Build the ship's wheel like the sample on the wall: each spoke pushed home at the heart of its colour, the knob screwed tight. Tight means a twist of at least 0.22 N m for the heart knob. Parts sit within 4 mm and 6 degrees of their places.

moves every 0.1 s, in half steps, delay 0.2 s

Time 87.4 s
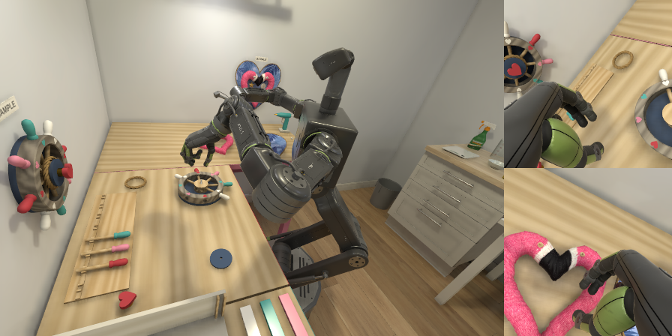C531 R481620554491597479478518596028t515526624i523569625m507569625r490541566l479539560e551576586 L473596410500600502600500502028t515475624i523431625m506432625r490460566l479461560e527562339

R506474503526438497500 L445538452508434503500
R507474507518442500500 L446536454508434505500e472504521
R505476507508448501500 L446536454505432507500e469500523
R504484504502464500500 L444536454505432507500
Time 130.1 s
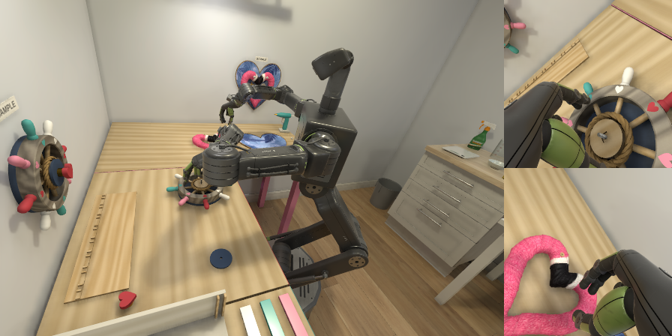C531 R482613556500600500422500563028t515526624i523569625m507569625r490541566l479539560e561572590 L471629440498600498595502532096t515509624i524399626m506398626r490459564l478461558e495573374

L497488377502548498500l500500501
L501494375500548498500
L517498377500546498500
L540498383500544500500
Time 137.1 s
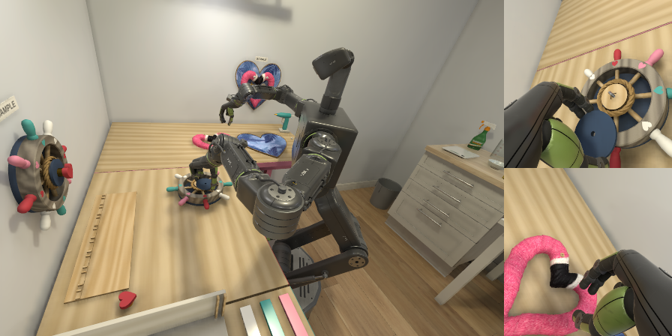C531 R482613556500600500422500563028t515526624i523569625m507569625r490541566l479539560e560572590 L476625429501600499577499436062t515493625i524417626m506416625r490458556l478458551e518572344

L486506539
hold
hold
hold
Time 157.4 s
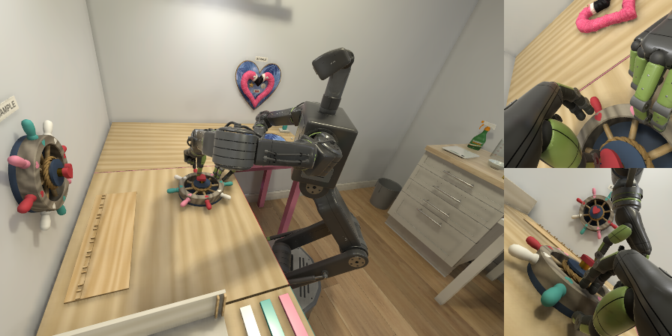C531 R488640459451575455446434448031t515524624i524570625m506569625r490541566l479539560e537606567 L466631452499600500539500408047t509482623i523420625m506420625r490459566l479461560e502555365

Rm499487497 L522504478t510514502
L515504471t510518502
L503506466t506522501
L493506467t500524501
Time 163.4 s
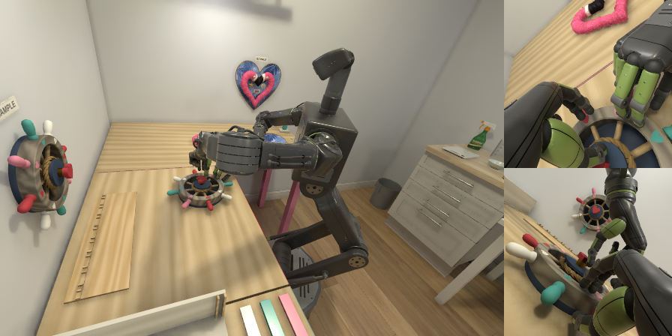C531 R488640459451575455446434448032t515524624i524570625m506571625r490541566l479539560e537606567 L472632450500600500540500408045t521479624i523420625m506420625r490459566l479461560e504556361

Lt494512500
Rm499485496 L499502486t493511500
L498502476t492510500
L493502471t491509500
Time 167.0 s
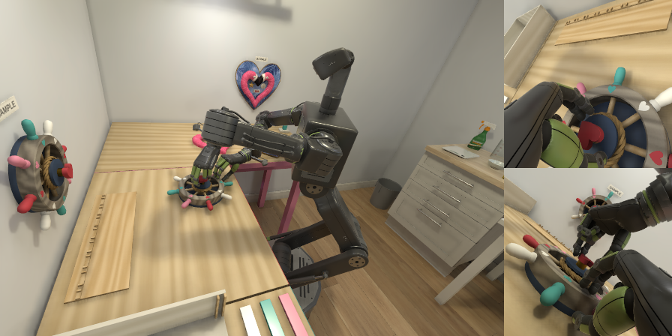C531 R488640459451575455446434448032t515524624i524570625m506570625r490541566l479539560e537606567 L471632440500600500542500591052t515486624i523420625m506420625r490459566l479461560e491556394

L502496498500600500500
Rm500489497 L502498498500602500500e535490415
L500498498500602500500
L500498500500602500500
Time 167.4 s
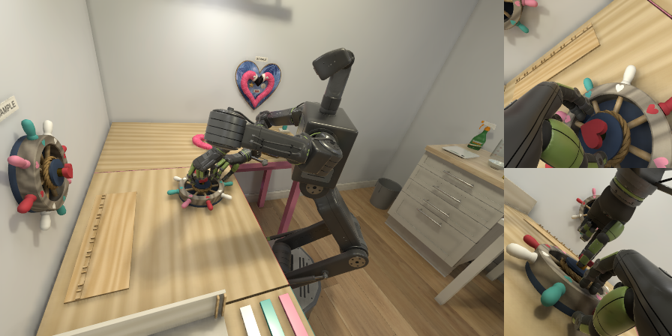C531 R488640459451575455446434448032t515524624i524570625m505570625r490541566l479539560e537606567 L472632439500600500591500541052t515486624i523420625m506420625r490459566l479461560e496552380

Rm500489498 L500498500500602502500e551498419
L500498498500594502500
L500498498500580500500
Rm500490498 L500498500500570500500e519466494
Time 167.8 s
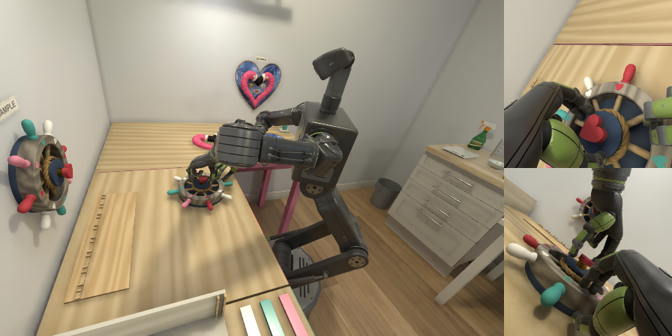C531 R488640459451575455446434448031t515524624i524570625m506569625r490541566l479539560e537606567 L473633439500600499594499465052t515486624i523420625m506420625r490459566l479461560e505552362

L498498502502562500500
L498496502502550500500
Rm500490498 L496496500500542502500e499488508
L496498500500538502500
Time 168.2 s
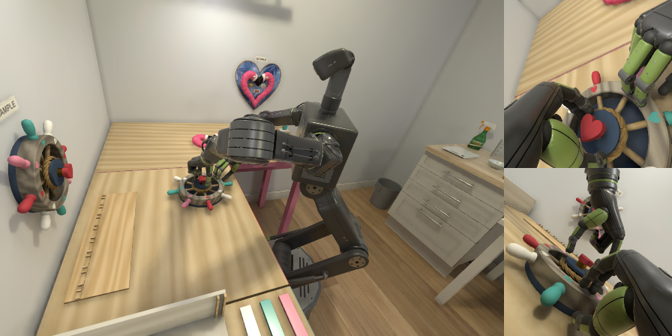C531 R488640459451575455446434448032t515524624i524570625m506570625r490541566l479539560e537606568 L473633439500600499561499421052t515486624i523420625m506420625r490459566l479461560e510545359

Rm500490498 L500500500500528500500
hold
hold
hold
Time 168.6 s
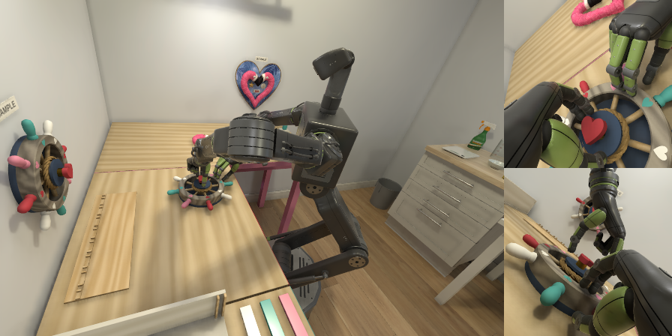C531 R488640459451575455446434449032t515524624i524570625m506570625r490541566l479539560e537606568 L472632439500600500538500407052t515486624i523420625m506420625r490459566l479461560e510547358

hold
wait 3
R502518500m500491498 L502500504t500495500i500505500m500505500e498512496
R502520500 L501502506502500500500
R502522500 Li500505500
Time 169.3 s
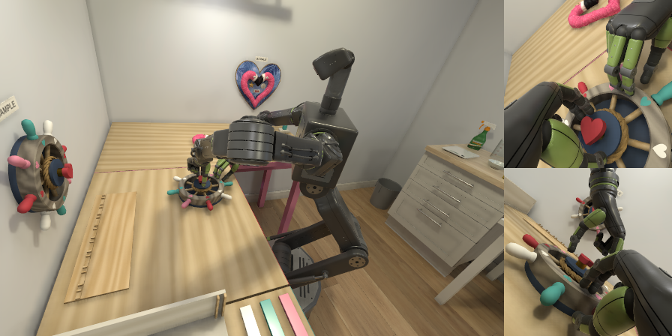C531 R488640459451575455446434449032t515524624i524570625m506570625r490541566l479539560e537606567 L472632439500600499537500407052t515486624i523420625m506420625r490459566l479461560e510547358

L500500502t500496500i500505500m500505500
R502522500m500490499 L500498502t500496500i500505500
Li500505500m500505500
Lt500496500i500505500m500505500
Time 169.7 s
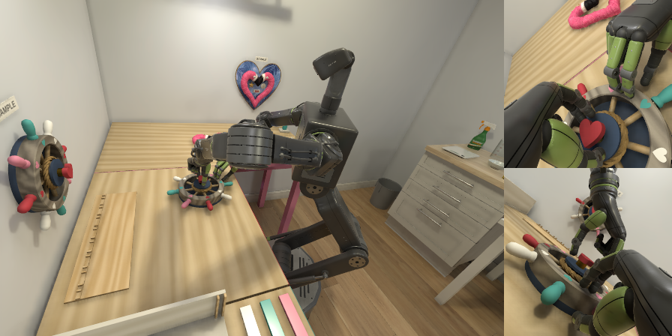C531 R488641459451575455446433449033t515524624i524571625m507571625r490541566l479539560e537607567 L473633440500600500537500407040t515481624i523426625m506426625r490459566l479461560e509549357

Lt500496500i500504500m500502500
Ri500499500 Lt500496500i500505500m501499500
Rm499488499 Lt500496500i500505500
Lt500501500i500505500
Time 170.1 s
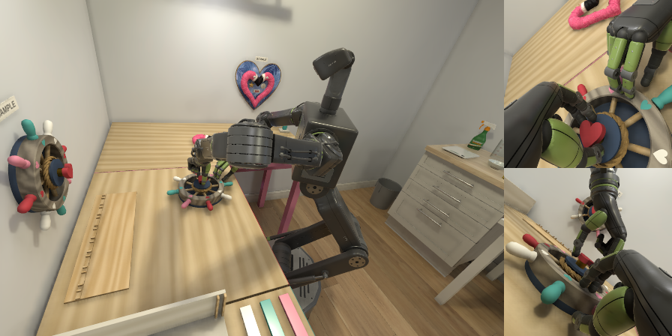C531 R488641459451574455446433449033t515524624i524571626m507572625r490541566l479539560e537607567 L473633440500600500537500407031t515477624i523432625m506429626r490459566l479461560e509549358

Rm499488498 Lt500495499i500502499m500504499
Ri499498500 Lt501484496i499506498m499509498r500500498l500500498
L498500500500504500500t502475493i498510497m499513496r500500497l501500497
Ri499498499m500487497 L498500500500524500500e498546484
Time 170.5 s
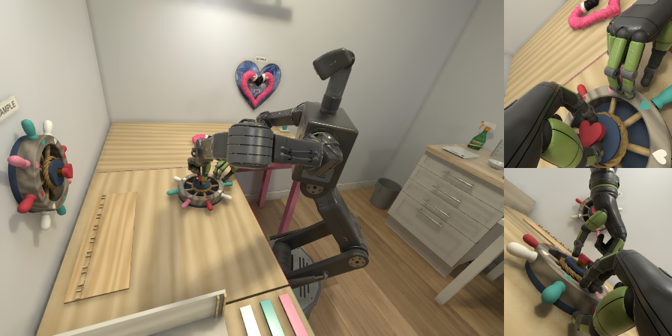C531 R488641459451574455446433449033t515524624i524571626m506572626r490541566l479539560e537607567 L473633440500600500537500407029t515476624i524436625m507428625r490459566l479461560e509549357

L498500500500544500500t502475492i499509497m500513495r500500497l501499497
Ri500499499 L498500498498560500500t502471489i499510496m500516494r500500497
Rm500487497 L498500500498576500500t502468487i499511495m500518493l500500498
L498500502500588500500t501469488r500500497l500500498e466542535
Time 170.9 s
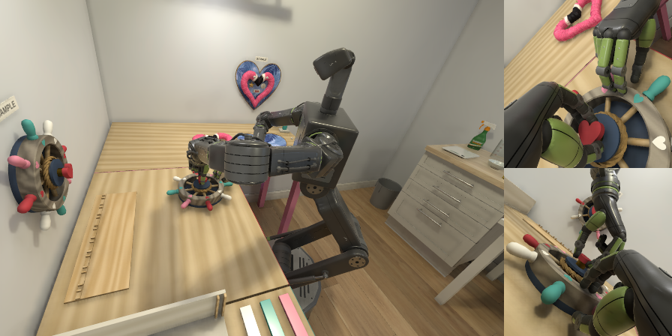C531 R488641459450574455446433449032t515524624i523570625m506571625r490541566l479539560e537607567 L473633440500600500515500401024t516473624i523439624m506429625r490459562l479460556e509557355

L500500502500598500500i498511496l500500498
Rm499486497 L500500502500606500500t500469488r500500497l500499498e450524573
L500500502500610498500
Ri501500501 L500502504498610500500t499469487r500499498l500499498e454506596
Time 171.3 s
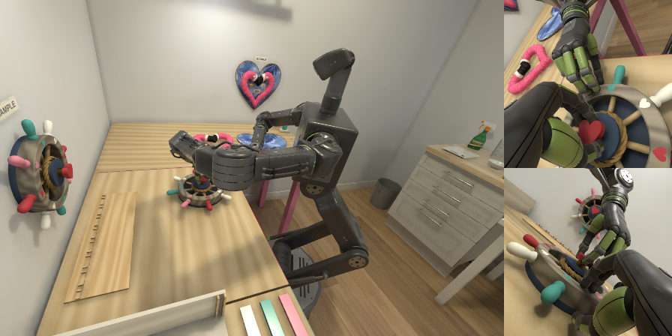C531 R488641459450574455446433449032t515524624i523570625m507571625r490541566l479539560e537607567 L473633440499600500450500414023t517472624i524439624m506429625r490459559l479460554e502566362

L502502504498608500500
Rm500486497 L502500504498608500500
L502502504498610500500r499499499e477500584
L504502504498610500500
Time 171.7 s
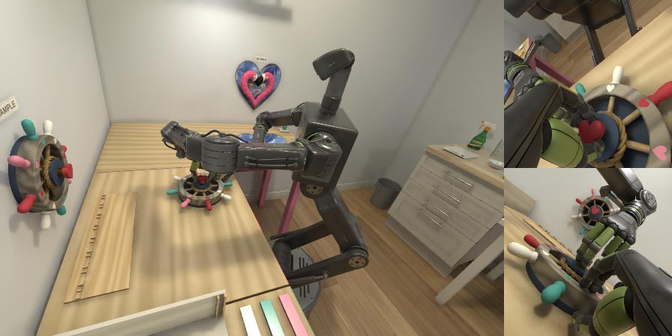C531 R488641459451574455446433449032t515524624i524570626m506571625r490541566l479539560e537607567 L472633440500600500403500477023t517473624i524439624m506429625r491459557l478459552e493568380

L504500504500610500500t498469488r499499499e490488561
L506500505500606500500
Rm499486497 L506500505498596500500e499480532
L505500507498580500500e499476528
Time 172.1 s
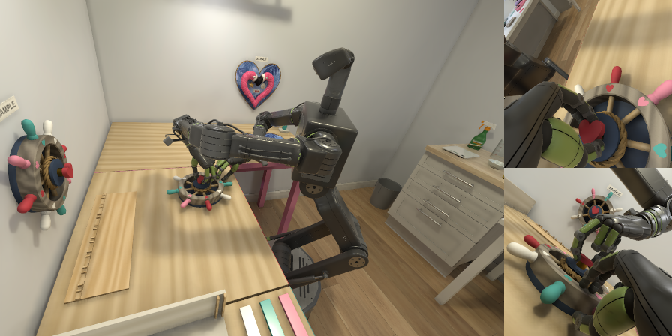C531 R488641459451574455446433449032t515524624i524570626m506571625r490541566l479539560e537607567 L472633440500600500416500555023t517472624i524439624m506429625r490458556l478459551e489567395

Ri499500499m499486497 L506500505500548500500t497469488r500499499
hold
hold
hold
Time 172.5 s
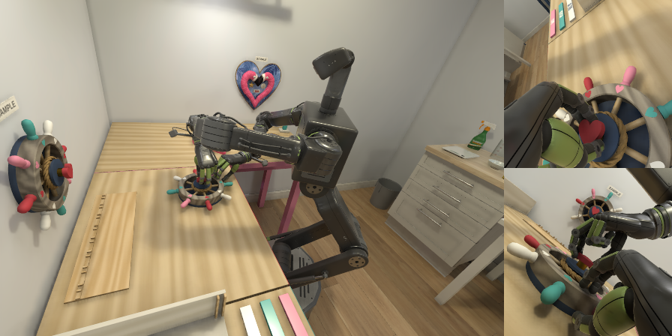C531 R488640459451574455446433449032t515524624i524570625m506571625r490541566l479539560e537607567 L472633440500600500450500586023t517472624i524439624m506429625r490457556l478459551e489563399

Rm500486498 Lt497477492i498508497m500514495
Lt498492498i499503499m500505499
Lt500501500i500499500m500499500
Lt500503500i500497500m500497500
Ri500500501 Lt500505500i500495500m500495500
Lt498515500i501483501m500486500r500502504l500501502
Lt498513500i500481500m500488500r500501504l500502505
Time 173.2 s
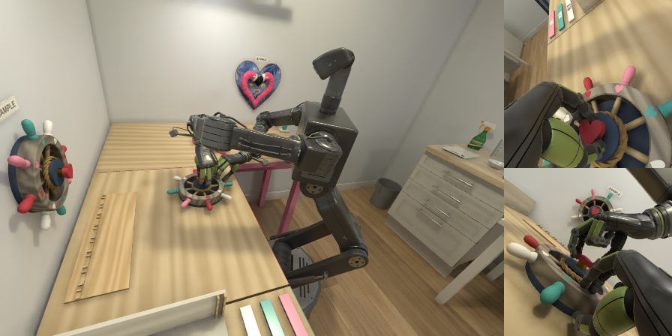C531 R488640459451574455446433449032t515524624i523570625m506570625r490541566l479539560e537607567 L472633440500600500450500587028t518475624i524436624m506426625r490457556l478459551e489563399

Lt498509500i499483500m500496500r500502507l500501504
Lt499502500i499495500m501503500
Li499502500r500500504l501500502
Rm500486497 L498500498500494500500r500500502
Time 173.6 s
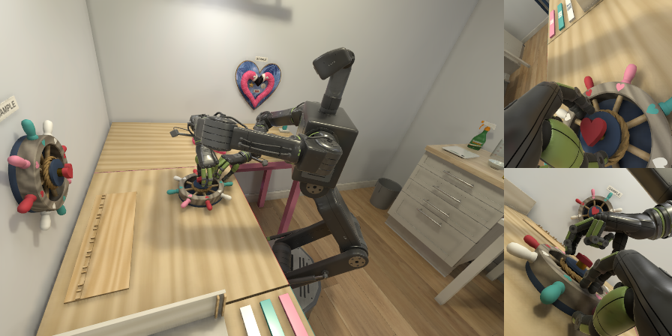C531 R488640459451574455446433449032t515524624i523570626m506571626r490541566l479539560e537607567 L473633440500600500450500587056t516487624i524418625m506415625r490459560l478460555e489563399

L498498496500468500500m500501500r500500502l500500502e500500498
L500498496500438500500r500500502l500500502
L500498496500414500500r500500502
L500500496500400500500e504512464
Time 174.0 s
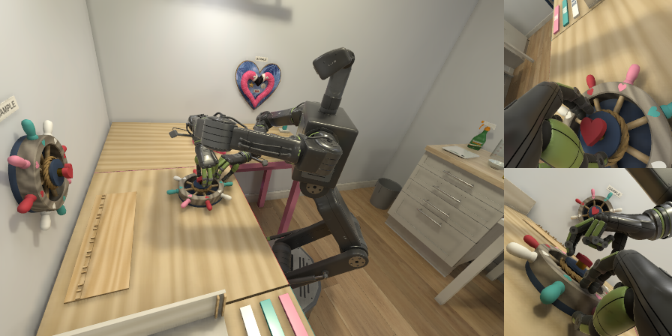C531 R488640459450574455446433449032t515524624i523570626m507571626r490541566l479539560e537607567 L472633440500600500436500577053t515487624i524419625m507419625r490459565l478460557e489564398

L498500496502394500500
L498498498502394500500l501501501e510508439
L500498498502394498500
L500498498502392500500e525500416
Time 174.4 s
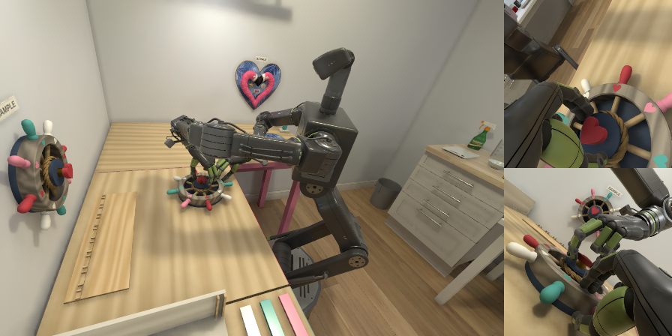C531 R488640459451574455446433449032t515524624i523570626m507571626r490541566l479539560e537607567 L472633440500600500401500512053t515487624i523419625m506419625r490459566l478460559e491567388

Rm499486496 L500500496500392500500
L500498496502394500500e539490412
L500498498502394500500
L502498498502394500500e548476425
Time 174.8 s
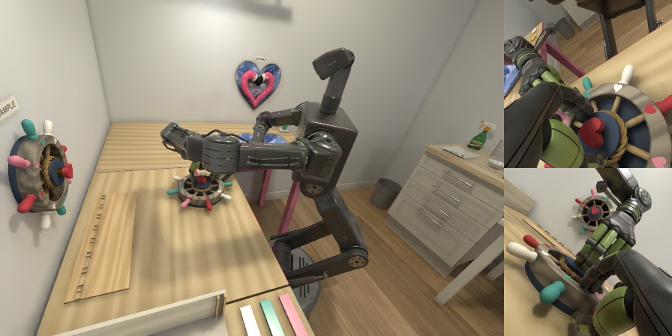C531 R488640459451574455446433449032t515524624i523570626m507571625r490541566l479539560e537607567 L472633440500600499423500436053t515487624i523419625m506419625r490459566l479461560e497566370

L502498500502402500500
Ri501500499m499486497 L502496500502410502500
L502498500502426502500e529454477
L502498502502446500500
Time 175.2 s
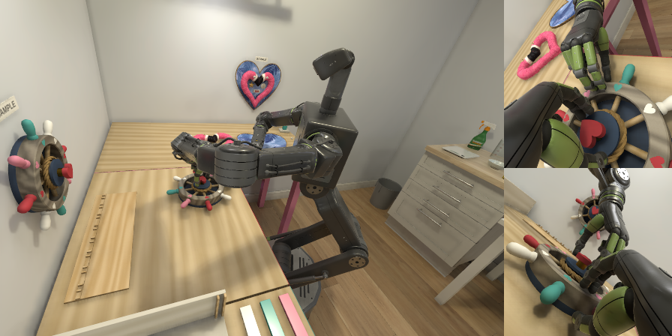C531 R488640459451574455446433449032t515524624i523570626m507571625r490541566l479539560e537607567 L472633440500600500489500401053t515487624i523420625m506419625r490459566l479461560e507560357

L502498502500458500500
Rm499485497 L500498502500462500500
Ri499500501 L500498502500464500500
L500500502500464498500
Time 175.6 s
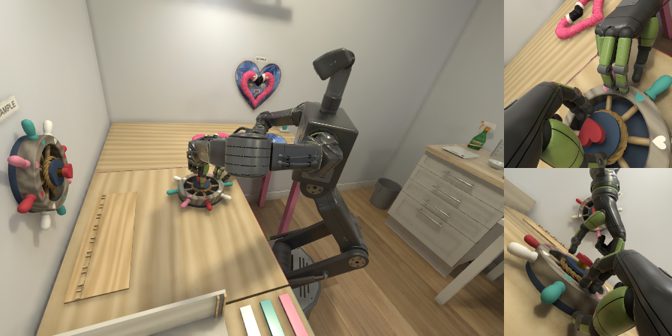C531 R488640459451574455446433449032t515524624i524570625m506571625r490541566l479539560e537607567 L472633440500600500526500403053t515487624i523420625m506419625r490459566l479461560e509552356

L502500500500464498500e500466520
L502500500500462498500e501508492
R500522502m500484496 L500500500500460500500e501540474
Ri500499499 L498500500500460500500e499552474
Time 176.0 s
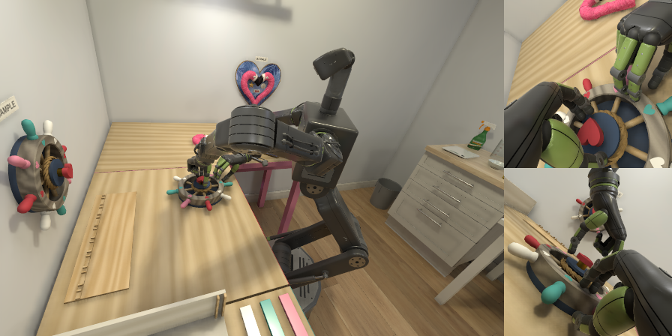C531 R489640459451574455446433449033t515524624i523571626m505571626r490541566l479539560e537607567 L473633440500600500554500416053t515487624i523420625m506419625r490459566l479461560e509543360

L498498500500460500500e496550479
L498498500500452500500
L498500500500432500500
L500500502500412500500
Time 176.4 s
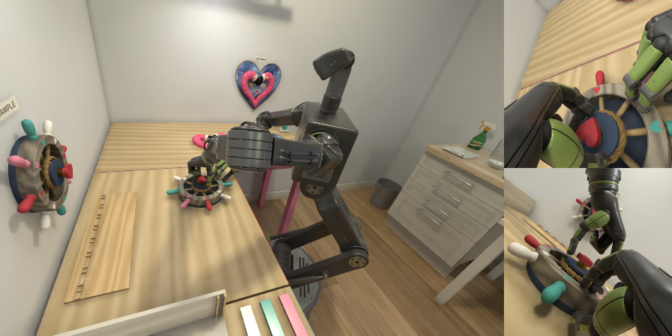C531 R488640459451574455446433449032t515524624i523570625m506571626r490541566l479539560e537607567 L473633440500600500574500433053t515487624i523420625m506419625r490459566l479461560e509552357

Rm500484495 L500498502502398500500e452504572
L500500502500394500500
L500500502500392498500
L500500502500394498500e458508594
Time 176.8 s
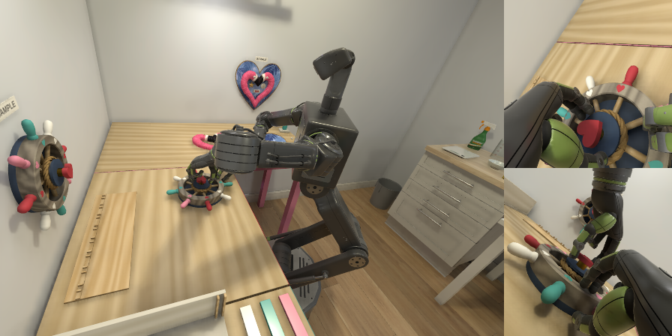C531 R488640459450574455446433449032t515524624i523570625m506571625r490541566l479539560e537607567 L472632440500600501599500488053t515487624i523420625m506419625r490459566l479461560e502555365

Rm500483495 L502500500498406498500
Ri500500501 L504500500498422498500
L502500500498454500500
hold
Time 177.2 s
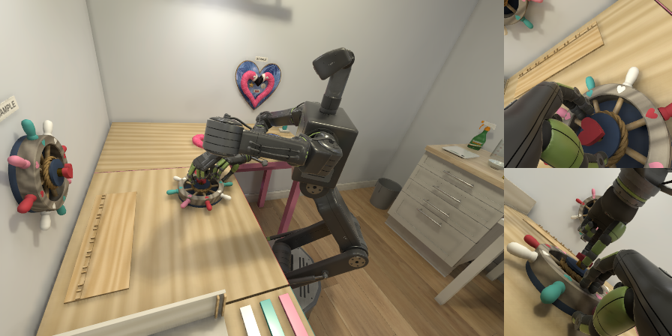C531 R488641459451574455446433449032t515524624i523570625m507571625r490541566l479539560e537607567 L472632440500600501580500561053t515487624i523420625m506419625r490459566l479461560e493557384

hold
L502500498
Ri500500499 Lt500495500i500505501m500505500
L498500498500500498500
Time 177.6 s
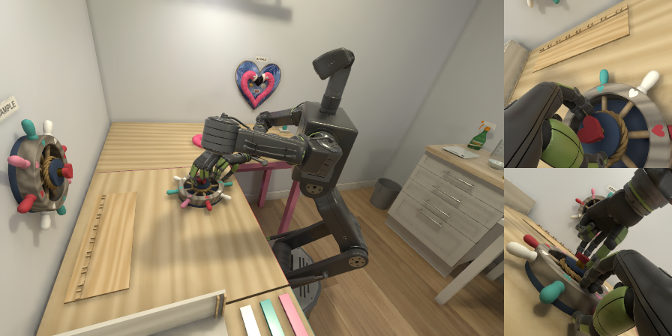C531 R488640459451574455446433449032t515524624i523570626m507571625r490541566l479539560e537607567 L472632440499600500566501575053t515487624i523420625m506419625r490459566l479461560e492559388

Ri501500499 L497500494m500505500
Rm498483495 Lt500496500i500505500m500505500
Lt499496500i500506500m500505500
Ri500500501 Li500506500m500505500
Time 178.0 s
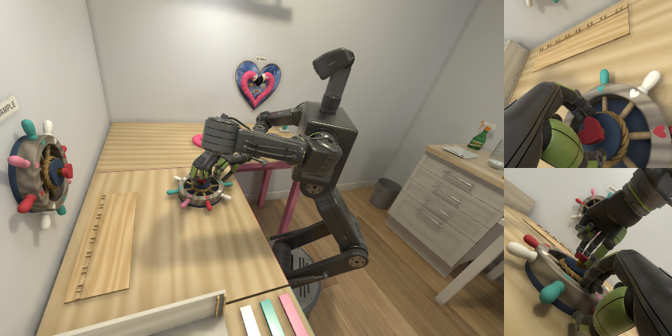C531 R488640459451574455446433449032t515524624i524570625m507571625r490541566l479539560e537607567 L472633439500600500566500575043t516483624i523424626m506425625r490459566l479461560e492559387

Rm499483496 Lt500496500i500506500m500505500
Lt500496500i500501499m500505500
Lt500496500m500505500
Lt500496500m500505500
